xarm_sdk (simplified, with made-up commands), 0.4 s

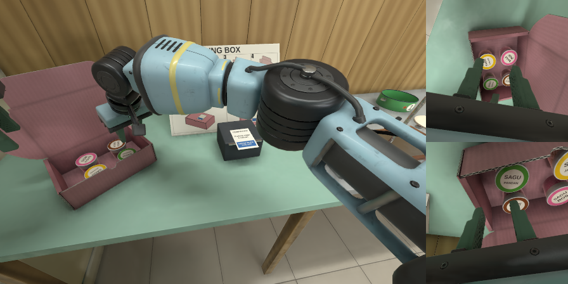R 669 91 102, 35 20 -91, -52 86 -1, 36. L 558 254 216, 23 5 -97, 94 23 23, 38. Base. Head -16 40. Camera 224 -24 405, 73 -21 -64, -28 -96 0
right.set_servo_cartesian([668.8, 90.8, 102.1, -179.6, 23.8, -148.7])
right.set_gripper_position(277)
left.set_servo_cartesian([558.5, 253.5, 216.0, 166.5, 0.2, 103.7])
left.set_gripper_position(291)
base.move(0.0, 0.0, 0.0)
head.move(-16.1, 40.1)

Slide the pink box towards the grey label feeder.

right.set_servo_cartesian([695.0, 66.5, 69.6, -179.6, 23.8, -148.8])
left.set_servo_cartesian([558.6, 253.7, 215.8, 166.5, 0.2, 103.7])
base.move(0.1, -0.2, 0.0)
head.move(-16.0, 40.1)
